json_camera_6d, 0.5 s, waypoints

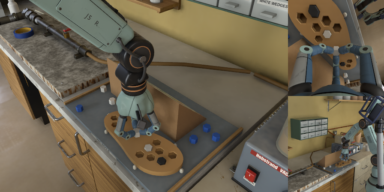R -19 101 677, 3 79 62, -95 -18 27, 15, tips 0 -15 131, 14 8 131, -13 8 131. Base. Camera 554, -2 -79 -62
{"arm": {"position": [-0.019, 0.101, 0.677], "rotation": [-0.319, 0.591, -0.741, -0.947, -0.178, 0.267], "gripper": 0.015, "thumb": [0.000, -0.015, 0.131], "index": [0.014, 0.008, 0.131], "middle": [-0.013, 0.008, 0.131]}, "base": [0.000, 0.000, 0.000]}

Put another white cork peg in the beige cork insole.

{"arm": {"position": [-0.130, 0.058, 0.736], "rotation": [-0.319, 0.592, -0.740, -0.948, -0.181, 0.263], "gripper": 0.000, "thumb": [0.000, -0.010, 0.128], "index": [0.004, 0.002, 0.125], "middle": [-0.003, 0.002, 0.125]}, "base": [0.000, 0.000, 0.000]}
